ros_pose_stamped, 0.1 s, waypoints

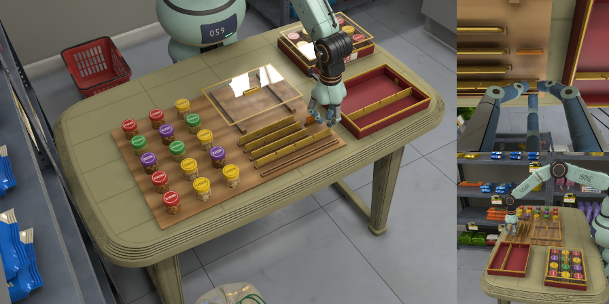R 621 59 70, 0 1 -100, 50 86 1, 16, tips 0 -16 147, 14 8 147, -14 8 147. Base. Camera 1420 -624 1048, -62 28 -73, 47 88 -6
pose: {position: {x: 0.6214, y: 0.0592, z: 0.0702}, orientation: {x: 0.261, y: 0.965, z: 0.007, w: 0.000}}
gripper: {position: 0.0161}
thumb: {thumb_x: 0.0000, thumb_y: -0.0157, thumb_z: 0.1470}
index: {index_x: 0.0140, index_y: 0.0085, index_z: 0.1468}
middle: {middle_x: -0.0138, middle_y: 0.0083, middle_z: 0.1470}
base: {forward: 0.0000, left: 0.0000, turn_left: 0.000}

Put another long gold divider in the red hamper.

pose: {position: {x: 0.6220, y: 0.0099, z: 0.0696}, orientation: {x: 0.262, y: 0.965, z: 0.010, w: 0.003}}
gripper: {position: 0.0162}
thumb: {thumb_x: 0.0000, thumb_y: -0.0162, thumb_z: 0.1470}
index: {index_x: 0.0143, index_y: 0.0091, index_z: 0.1465}
middle: {middle_x: -0.0141, middle_y: 0.0083, middle_z: 0.1470}
base: {forward: -0.0003, left: -0.0002, turn_left: 0.000}
